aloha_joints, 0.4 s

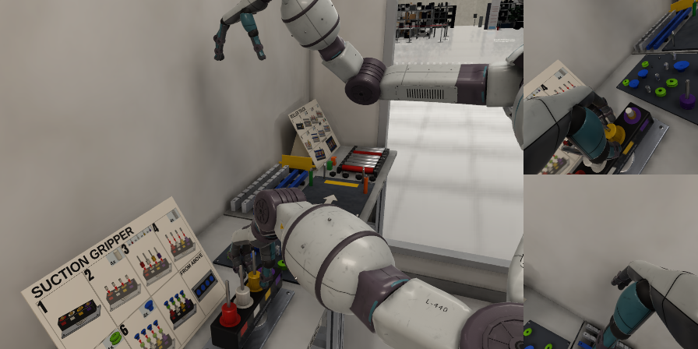R joints 97 11 -34 76 33 -111 31, 836 -53 582, 0 0 -100, 100 0 0, 119, tips 21 -14 152, 30 130 154, 6 130 155. L joints 39 64 -34 114 58 -59 16, 625 331 109, 0 0 -100, -92 39 0, 41, tips 21 -28 153, 33 -90 154, 9 -90 155. Torso joints 542. Base. Camera 261 1032 670, 40 -84 -36, -91 -42 -4
[0.687, 1.120, -0.598, 1.997, 1.006, -1.030, 0.276, 0.35, 0.021, -0.028, 0.153, 0.033, -0.090, 0.154, 0.009, -0.090, 0.155, 1.692, 0.184, -0.597, 1.321, 0.580, -1.931, 0.549, 1.00, 0.021, -0.014, 0.152, 0.030, 0.130, 0.154, 0.006, 0.130, 0.155, 0.542, 0.000, 0.000, 0.000]

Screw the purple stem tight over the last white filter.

[0.697, 1.126, -0.591, 2.009, 1.011, -1.047, 0.292, 0.32, 0.021, -0.028, 0.153, 0.034, -0.088, 0.154, 0.009, -0.087, 0.154, 1.692, 0.184, -0.597, 1.321, 0.580, -1.932, 0.549, 1.00, 0.021, -0.014, 0.152, 0.030, 0.130, 0.154, 0.006, 0.130, 0.155, 0.542, 0.000, 0.000, 0.000]
